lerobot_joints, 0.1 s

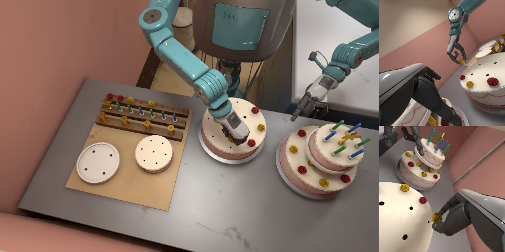R joints 89 7 -81 60 85 -57 -7, 595 46 172, -1 0 -100, 53 85 -1, 11, tips 15 28 124, 15 64 125, 7 45 64. L joints 12 72 -14 134 44 -36 36, 462 241 193, 39 -28 -88, -81 35 -47, 71, tips 15 12 123, 15 -104 124, 6 -44 75. Torso joints 330. Base. Camera 914 -22 842, -44 -10 -89, -22 98 0
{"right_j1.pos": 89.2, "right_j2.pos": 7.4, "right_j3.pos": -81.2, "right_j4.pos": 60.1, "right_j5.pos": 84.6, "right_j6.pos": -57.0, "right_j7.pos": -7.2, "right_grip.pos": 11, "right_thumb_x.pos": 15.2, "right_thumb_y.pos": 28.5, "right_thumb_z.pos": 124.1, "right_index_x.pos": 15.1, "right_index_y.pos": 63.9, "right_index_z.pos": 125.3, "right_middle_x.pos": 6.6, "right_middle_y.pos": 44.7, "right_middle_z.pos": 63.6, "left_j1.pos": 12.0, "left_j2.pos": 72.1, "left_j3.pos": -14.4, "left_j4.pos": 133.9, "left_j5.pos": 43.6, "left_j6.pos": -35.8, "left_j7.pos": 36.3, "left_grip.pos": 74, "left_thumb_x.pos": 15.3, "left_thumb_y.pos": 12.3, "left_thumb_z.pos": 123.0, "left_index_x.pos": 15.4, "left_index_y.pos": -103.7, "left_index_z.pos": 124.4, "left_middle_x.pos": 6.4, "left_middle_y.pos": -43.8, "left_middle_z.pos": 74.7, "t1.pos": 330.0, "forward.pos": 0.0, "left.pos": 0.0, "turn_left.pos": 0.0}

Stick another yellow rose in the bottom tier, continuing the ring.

{"right_j1.pos": 87.8, "right_j2.pos": 5.6, "right_j3.pos": -81.4, "right_j4.pos": 57.2, "right_j5.pos": 83.8, "right_j6.pos": -55.4, "right_j7.pos": -8.5, "right_grip.pos": 0, "right_thumb_x.pos": 17.0, "right_thumb_y.pos": 41.1, "right_thumb_z.pos": 120.5, "right_index_x.pos": 17.2, "right_index_y.pos": 51.9, "right_index_z.pos": 121.8, "right_middle_x.pos": 6.6, "right_middle_y.pos": 44.7, "right_middle_z.pos": 63.5, "left_j1.pos": 12.0, "left_j2.pos": 72.0, "left_j3.pos": -14.5, "left_j4.pos": 133.9, "left_j5.pos": 43.6, "left_j6.pos": -35.8, "left_j7.pos": 36.3, "left_grip.pos": 74, "left_thumb_x.pos": 15.2, "left_thumb_y.pos": 12.0, "left_thumb_z.pos": 123.1, "left_index_x.pos": 15.3, "left_index_y.pos": -105.7, "left_index_z.pos": 124.2, "left_middle_x.pos": 6.6, "left_middle_y.pos": -43.7, "left_middle_z.pos": 74.6, "t1.pos": 329.9, "forward.pos": 0.0, "left.pos": -0.3, "turn_left.pos": 0.0}
